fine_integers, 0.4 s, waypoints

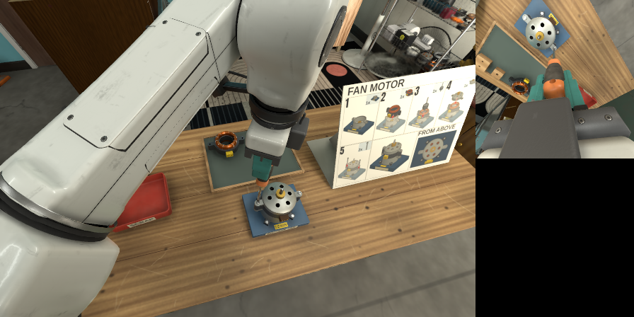R 699 95 268, 1 1 -100, -85 52 0, 31. Base. Head -12 56. Camera 512 181 577, 55 -11 -83, -20 -98 0
69858,9472,26812,-15346,27257,103,3086,0,0,0,-2044,9727

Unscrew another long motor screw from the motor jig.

70001,9252,26538,-4413,30958,23,34,-1,2,-1,-2031,9730
